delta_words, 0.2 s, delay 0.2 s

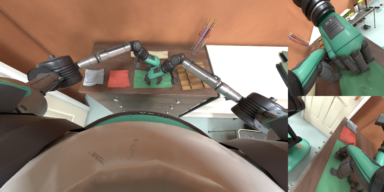R 60 547 312, 5 100 0, -100 5 3, 38, tips 15 21 124, 21 74 125, 4 74 125, -12 74 122, -27 75 109. L 64 547 401, 6 100 -1, -100 6 3, 38, tips 15 -21 124, 21 -73 125, 4 -73 125, -13 -74 122, -27 -76 109. Base. Head 6 66. Camera 719, 0 93 38, 100 0 0

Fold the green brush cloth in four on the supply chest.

R down 3 tipaway 0 close 1t500500500i500500500m500500500r500500500l500500500 L down 3 tipaway 0 open 1t500500500i500500500m500500500r500500500l500500500 B500500500
